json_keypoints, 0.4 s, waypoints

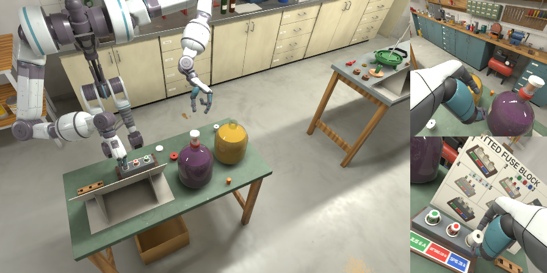R 542 -35 104, 0 -4 -100, 100 -2 0, 21, tips 22 30 153, 23 86 154, 9 56 78. L 539 422 306, 53 -41 -74, -62 -78 -1, 23, tips 21 -27 154, 22 -88 155, 8 -54 93. Base. Camera 1442 -16 1185, -60 31 -74, 45 89 1
{"right": {"points": [541.8, -30.6, 223.7, 521.5, -34.7, 103.7, 562.1, -35.3, 103.7], "thumb": [21.7, 30.2, 152.6], "index": [22.6, 86.2, 154.4], "middle": [8.8, 56.2, 78.4]}, "left": {"points": [476.2, 470.9, 395.2, 526.0, 404.7, 305.8, 552.9, 438.8, 306.1], "thumb": [21.1, -27.4, 153.5], "index": [22.3, -88.1, 155.0], "middle": [8.1, -54.4, 92.9]}, "base": [0.0, 0.0, 0.000]}

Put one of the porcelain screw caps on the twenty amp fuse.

{"right": {"points": [542.3, -31.5, 225.6, 528.3, -48.6, 105.9, 556.0, -18.0, 105.4], "thumb": [21.3, 29.0, 152.6], "index": [22.5, 86.9, 154.4], "middle": [8.8, 55.2, 83.4]}, "left": {"points": [477.4, 471.2, 394.2, 526.4, 404.7, 304.4, 553.9, 439.2, 304.7], "thumb": [21.0, -27.6, 153.5], "index": [22.3, -88.4, 155.0], "middle": [9.0, -54.6, 92.3]}, "base": [-0.1, 0.2, 0.000]}
